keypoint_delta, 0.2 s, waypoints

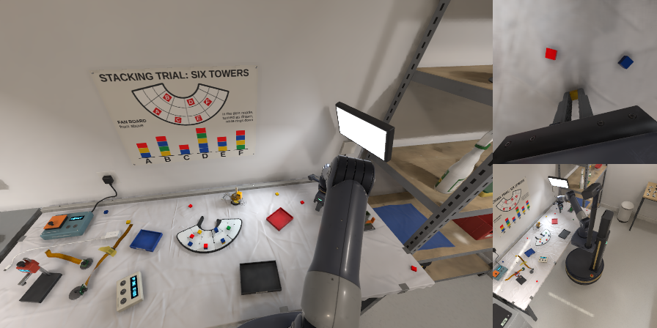R 357 745 607, 0 100 1, 61 0 79, 14. Base. Head -8 38. Camera 758, 0 62 79, 100 0 0

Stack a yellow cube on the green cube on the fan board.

R500500500509500511491500489 B500500500
